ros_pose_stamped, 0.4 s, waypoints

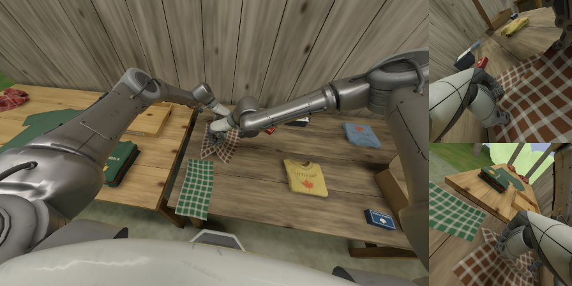R 547 63 79, 0 0 -100, 7 100 0, 0, tips 18 48 132, 18 63 135, 6 59 134, -11 56 131. L 718 52 16, -2 -1 -100, 4 100 -2, 42, tips 14 -21 134, 25 -79 136, 6 -80 135, -12 -80 132. Base. Head 9 52. Camera 131 12 613, 61 9 -79, 15 -99 0
right_pose: {position: {x: 0.5469, y: 0.0627, z: 0.0791}, orientation: {x: -0.037, y: -0.999, z: 0.000, w: 0.000}}
right_gripper: {position: 0.0000}
right_thumb: {thumb_x: 0.0182, thumb_y: 0.0476, thumb_z: 0.1322}
right_index: {index_x: 0.0179, index_y: 0.0628, index_z: 0.1352}
right_middle: {middle_x: 0.0058, middle_y: 0.0592, middle_z: 0.1338}
right_ring: {ring_x: -0.0112, ring_y: 0.0563, ring_z: 0.1315}
left_pose: {position: {x: 0.7184, y: 0.0519, z: 0.0161}, orientation: {x: -0.018, y: -1.000, z: 0.007, w: 0.008}}
left_gripper: {position: 0.0419}
left_thumb: {thumb_x: 0.0137, thumb_y: -0.0211, thumb_z: 0.1341}
left_index: {index_x: 0.0247, index_y: -0.0787, index_z: 0.1356}
left_middle: {middle_x: 0.0063, middle_y: -0.0795, middle_z: 0.1352}
left_ring: {ring_x: -0.0115, ring_y: -0.0799, ring_z: 0.1317}
base: {forward: 0.0000, left: 0.0000, turn_left: 0.000}
head: {pan: 0.150, tilt: 0.900}

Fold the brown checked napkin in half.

right_pose: {position: {x: 0.5473, y: 0.0626, z: 0.0791}, orientation: {x: -0.037, y: -0.999, z: 0.000, w: 0.001}}
right_thumb: {thumb_x: 0.0220, thumb_y: 0.0792, thumb_z: 0.1142}
right_index: {index_x: 0.0216, index_y: 0.0394, index_z: 0.1249}
right_middle: {middle_x: 0.0060, middle_y: 0.0503, middle_z: 0.1295}
right_ring: {ring_x: -0.0113, ring_y: 0.0571, ring_z: 0.1314}
left_pose: {position: {x: 0.7179, y: 0.0515, z: 0.0129}, orientation: {x: -0.019, y: -1.000, z: 0.010, w: 0.009}}
left_gripper: {position: 0.0096}
left_thumb: {thumb_x: 0.0162, thumb_y: -0.0446, thumb_z: 0.1289}
left_index: {index_x: 0.0237, index_y: -0.0650, index_z: 0.1324}
left_middle: {middle_x: 0.0062, middle_y: -0.0724, middle_z: 0.1340}
left_ring: {ring_x: -0.0115, ring_y: -0.0724, ring_z: 0.1317}
